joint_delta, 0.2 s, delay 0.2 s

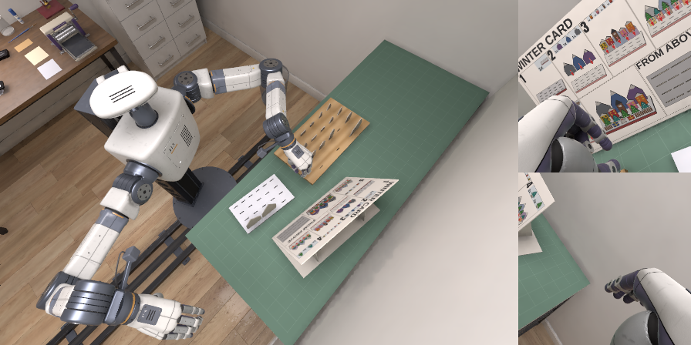R joints 11 96 35 102 97 -98 16, 402 -478 1164, 0 0 -100, 100 0 0, 96, tips 15 -12 123, 21 106 124, 4 106 125, -13 107 122, -28 104 102. L joints 82 35 -72 108 56 -74 48, 583 51 956, 12 -5 -99, -91 40 -13, 4, tips 15 -33 124, 16 -60 125, 7 -44 74, -10 -40 66, -22 -38 59. Torso joints 587. Base. Camera 629 -346 1877, -19 35 -92, 94 32 -8

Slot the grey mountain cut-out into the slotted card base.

L485586530413573566344501t500500500i500501500m500500500r500500500l500500500 B500500500
